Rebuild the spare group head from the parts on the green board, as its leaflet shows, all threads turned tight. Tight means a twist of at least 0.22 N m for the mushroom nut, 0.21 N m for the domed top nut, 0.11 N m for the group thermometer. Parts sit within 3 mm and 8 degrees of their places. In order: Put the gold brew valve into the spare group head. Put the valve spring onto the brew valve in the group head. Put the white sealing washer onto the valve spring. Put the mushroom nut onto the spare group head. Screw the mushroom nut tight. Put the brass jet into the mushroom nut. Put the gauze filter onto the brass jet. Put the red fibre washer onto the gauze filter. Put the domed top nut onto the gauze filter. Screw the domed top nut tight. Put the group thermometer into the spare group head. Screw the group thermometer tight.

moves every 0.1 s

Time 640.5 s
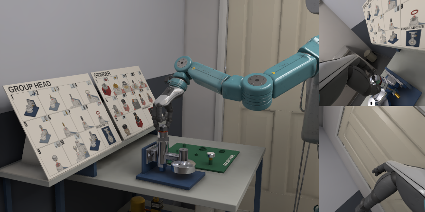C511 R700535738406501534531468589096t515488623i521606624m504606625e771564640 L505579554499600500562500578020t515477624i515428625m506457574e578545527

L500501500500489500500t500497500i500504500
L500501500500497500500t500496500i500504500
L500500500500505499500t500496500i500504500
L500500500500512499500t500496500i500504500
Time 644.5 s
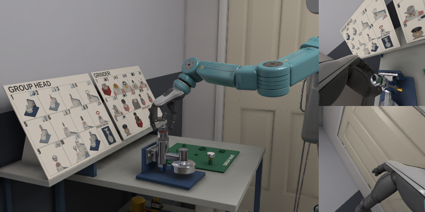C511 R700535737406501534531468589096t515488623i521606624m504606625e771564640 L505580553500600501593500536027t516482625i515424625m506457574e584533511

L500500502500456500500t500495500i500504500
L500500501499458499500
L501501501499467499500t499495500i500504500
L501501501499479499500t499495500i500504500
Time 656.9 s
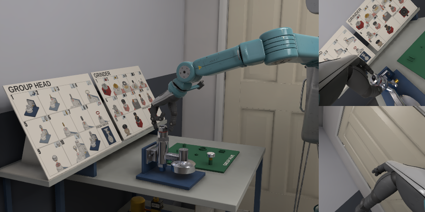C511 R700535738406501534531468589096t515488623i521606624m504606625e771564640 L505580554500600499589500455027t516483624i515424625m507457574e585510507

L501501500501467500500e499503500
L500500500501465500500
L498500499500461501500e500558501
L498500498500457501500
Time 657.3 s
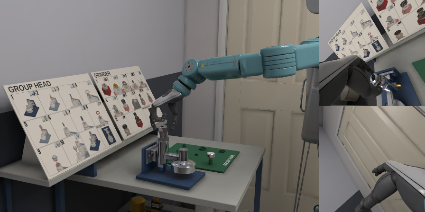C511 R700535737406501534531468589096t515488623i521606624m504606625e771564640 L506580554500600500600500506027t516483624i515424625m507457574e586520507

L499499500500455501500
L500499501500454500500t500498500i500501500
L500500502500455500500t500495500i500504500
L500501501499459499500
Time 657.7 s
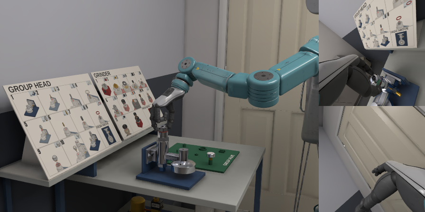C511 R700535738406501534531468589096t515488623i521606624m504606625e771564640 L505580554499600501575500566023t516480624i515426625m507457574e580541520

L500501501499470499500t499496500
L501500501499482499500t499496500i500503500
L501500500500492500500
Lt500496500i500503500
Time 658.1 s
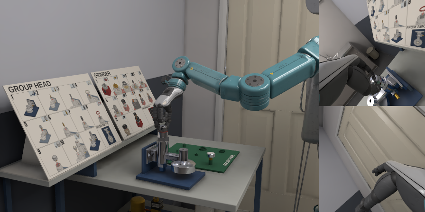C511 R700535738406501534531468589096t515488623i521606624m504606625e771564640 L505580554500600500558500582018t515476624i515430625m507457574e576545529

L500501500500506500500t500496500i500503500
L500501500499514500500t500496500
L500500499500527500500t500501500i500503500
L499500499500539500500t500498499i500501500
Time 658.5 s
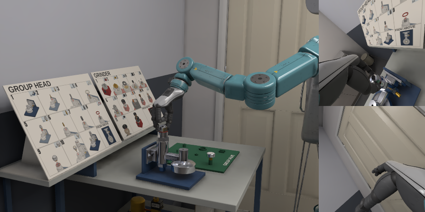C511 R700535738406501534531468589096t515488623i521606624m504606625e771564640 L505580554500600500578500562016t516475625i515431625m507457574e579544523

L500500499500545500500t500493498i501505499m500500499e518466458
L500500499500547500500t500488497i501508498m500500497
L500499500500546500500e512439470
L500499502501545499500t499489498m500500497e506429483
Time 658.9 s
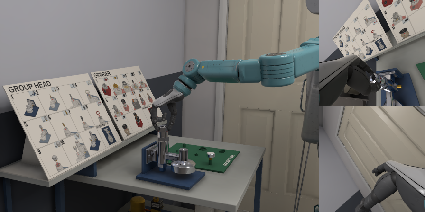C511 R700535737406501534531468589096t515488623i521606624m504606625e771564640 L506580554500600499600500501013t516473624i515432625m507457571e585526508

L500499501501541499500t499490498m500500497
L499499500501537500500i501509498m500500497
L499499500501534501500t500494499i501508499m500500497
L499498500501534500500t500493498m500500497
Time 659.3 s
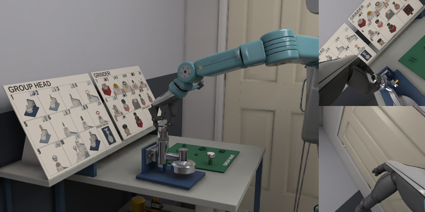C511 R700535737406501534531468589096t515488623i521606624m504606625e771564640 L505580554500600500586500450014t515473624i515432625m507457567e586511507

L499499500500535500500m500500497
L499499500500535500500t500491498i501508498m500500497
L500499499500536500500t500490498
L500499500500536500500t500492498i501506498m500499499
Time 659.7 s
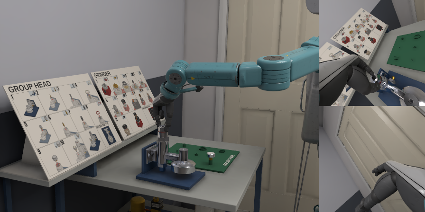C511 R700535737406501534531468589096t515488623i521606624m504606625e771564640 L505580553500600500551500414013t516473624i515432625m507457564e584529510

L501499502500525500500t499498500i500502500m500500501
L501499502499511500500t499501500i500500501
L501499501499503500500t500501500i500498500
Lt500501500i500498500
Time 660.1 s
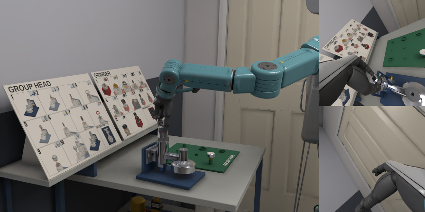C511 R700535737406501534531468589096t515488623i521606624m504606625e771564640 L505580554500600500536500407017t515476625i515431625m507457565e580534516

Lt500502500i500497500
Lt500506500i500494500m500500502
Lt500508499i500494500m500500505
L500501499500496500500t500506500m500500506
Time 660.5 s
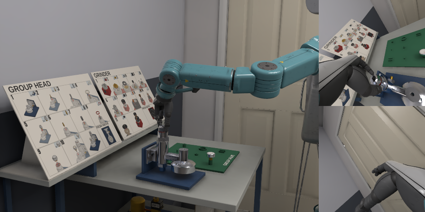C511 R700535738406501534531468589096t515488623i521606624m504606625e771564640 L505580554500600500537500407026t515482624i515425625m507457568e580534516

L500501499500489500500t500502500m499500506
L500500498500476500500i500499500
L500499498500465500500m500500503e515458474
L500499500500462500500
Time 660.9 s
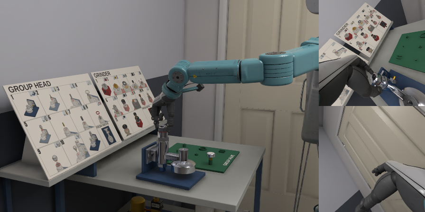C511 R700535737406501534531467589096t515488623i521606624m504606625e771564640 L505580553500600499569499428027t515483624i515424625m506457574e585525508

L501500502500465500500
L500501502501467500500e499462502
L500501502501466500500e500487501
L500500501501465500500e501510498
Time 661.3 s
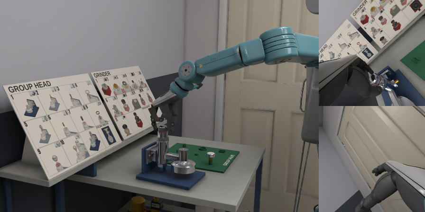C511 R700535738406501534531468589096t515488623i521606624m504606625e771564640 L506581554501600499595499469027t515482624i515424625m507457574e585509507

L499499501501463501500
L498500499500459501500e499560504
L499500498500454501500
L499499500500453500500
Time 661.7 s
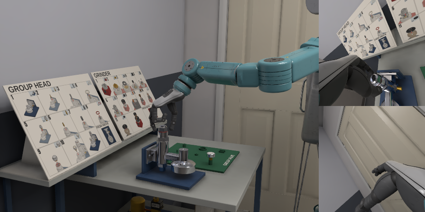C511 R700535737406501534531468589096t515488623i521606624m504606625e771565640 L505580553500600500596500529027t515482624i515424625m507457574e585530509

L500499501500454500500t500495500i500505500
L500500501499456500500
L501501501499462500500t500495500i500505500
L501501501499474499500t500495500i500505500
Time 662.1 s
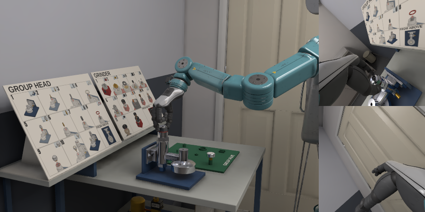C511 R700535738406501534531468589096t515488623i521606624m504606625e770565640 L505580554499600500564500577020t515478625i515429625m507457574e578544525

L501501500500486499500i500505500
L500501500t500496500i500505500
L500501500500502500500t500495500i500506500
L500500500499510500500t500498499i500502499
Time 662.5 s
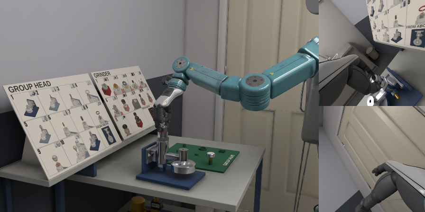C511 R700535738406501534531468589096t515488623i521606624m504606625e771565640 L505580554500600500560500580015t516474625i515433626m507457574e576545529

L500500500499519500500t500495498i501506498m500500499
L500501499500531500500t500491497i502510497m500500497
L500500499501541500500t500490498e517471459
L500500499500547499500m500500497
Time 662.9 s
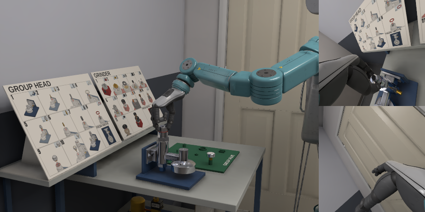C511 R700535737406501534531468589096t515488623i521606624m504606625e771565640 L505580554500600500590500543014t516474624i516434625m507457572e581539517

L500500499500548499500m500500497
L500500501501546500500t499490498m500500497
Re500500500 L501500502501544500500m500500497e503432490
L501500501501539500500
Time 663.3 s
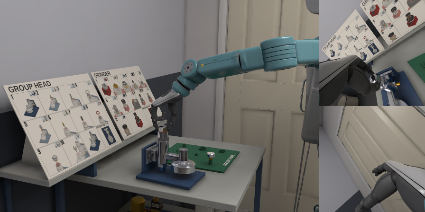C511 R700535737406501534531468589096t515488623i521606624m504606625e771564640 L506580554500600499598500478013t515472624i516432625m507457568e585515507

L499499499501534500500t501493498i501511497m500500497
L499499499500533500500
L499499500500534500500m500500497
L499499499500535500500
